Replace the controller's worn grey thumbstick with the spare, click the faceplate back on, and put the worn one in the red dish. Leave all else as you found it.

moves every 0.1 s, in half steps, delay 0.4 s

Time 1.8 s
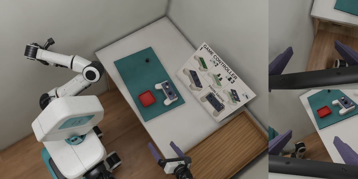C567 R542785291463557574589544511128e526787193 L405781410527589536582498442128e459726364

hold
L496498498501498503500
L490496492499494506493e511518504
L481492485500486512500e520534509
L472490480499478518493e528550511
L467486473499474522500e529554505
L463484473498472524493e528552504
L463480473500470525500e524554506
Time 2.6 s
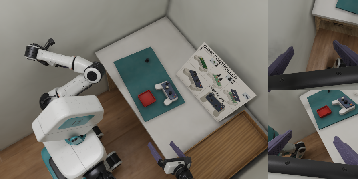C567 R542785291463557574589544511128e526787193 L404780409523590536584501445121e460728365

L466478475500470525492e519556511
L468478475500470525500e516560516
L469476478501470523492e507562533
L471476477503470524500e500564537
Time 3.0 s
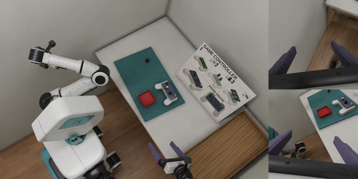C567 R542785291463557574589544511128e526787193 L395776402496592539592518466107e467742366

L476476478503470524490e502558522
L480474478503470524500e503554511
L482474479503472524490e502556513
L486476481502472526500e497558514
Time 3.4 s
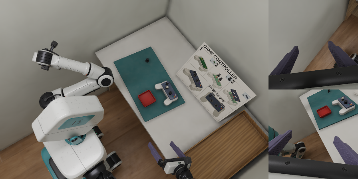C567 R542785291463557574589544511128e526787193 L389771397471588537593536488091e469755372

L488476480503470524490e496556511
L492478482503470524500
L494480483503470524492
L495480484501470523500
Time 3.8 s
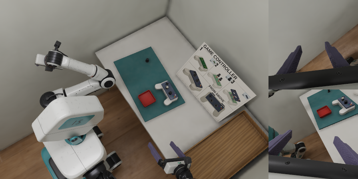C567 R542785291463557574589544511128e526787193 L385765393447580530585553508071e470768374

L499480486501470523500
L501484487503470524500
L501486485502472526500
L501484487503472524500
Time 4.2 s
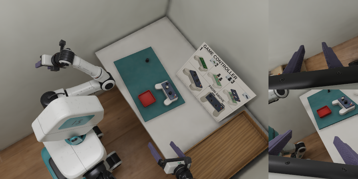C567 R542785291463557574589544511128e526787193 L384760389428568517569567528053e467781378

L501484487503470524497
L501486485503470524500
L504486484503470524500e459546525
L507486483503470524500e455542528
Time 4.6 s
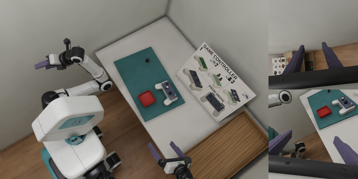C567 R542785291463557574589544511128e526787193 L384757385415552500548577542053e462793381

L507486483503470524500
L509484480504470523500
L510482478504470523500
L512482479504470523500
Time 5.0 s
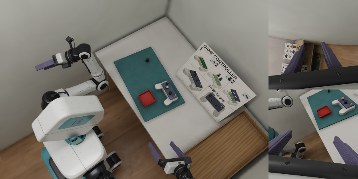C567 R542785291463557574589544511128e526787193 L385753382409536481521583552050e453804387

L514482478505470523500
L516482475505470523500
L521482475505470523500
L525482475506470522500
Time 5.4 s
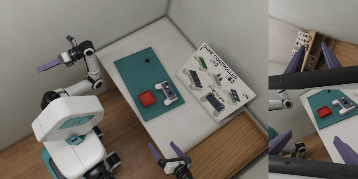C567 R542785291463557574589544511128e526787193 L387750378410520461494583556050e445810391

L529482472506470522500
L533482473506470522500
L538482473508470523500
L543484471508470523500
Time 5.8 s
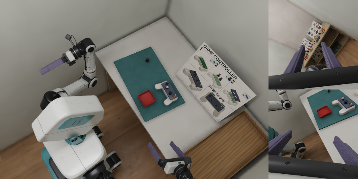C567 R542785291463557574589544511128e526787193 L392746372419507442467577555050e436814395

L548486471508468523500
L551490473506468522500e461500517
L555492475507470520500e464498516
L547496480506476517500
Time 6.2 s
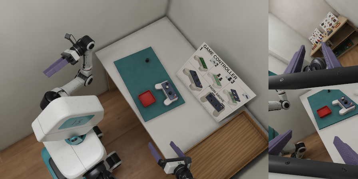C567 R542785291463557574589544511128e526787193 L400742366434498425443566549050e429814399

L533498486505482512500
L518498492502490505500
hold
L503500499
